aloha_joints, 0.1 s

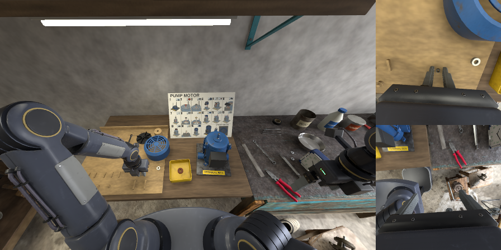R joints -28 -40 -24 114 -36 104 1, 173 -380 1172, 0 0 -100, 0 -100 0, 104. L joints 2 29 -6 127 -40 27 29, 350 238 884, 0 0 -100, 0 -100 0, 21. Torso joints 560. Base. Camera 51 -3 1574, 69 -2 -73, -3 -100 0
[0.038, 0.514, -0.103, 2.213, -0.700, 0.469, 0.512, 0.19, -0.493, -0.697, -0.411, 1.996, -0.628, 1.814, 0.024, 0.95, 0.560, 0.000, 0.000, 0.000]

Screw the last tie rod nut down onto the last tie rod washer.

[0.038, 0.517, -0.106, 2.214, -0.704, 0.466, 0.514, 0.15, -0.493, -0.697, -0.410, 1.995, -0.628, 1.815, 0.025, 0.95, 0.560, 0.000, 0.000, 0.000]
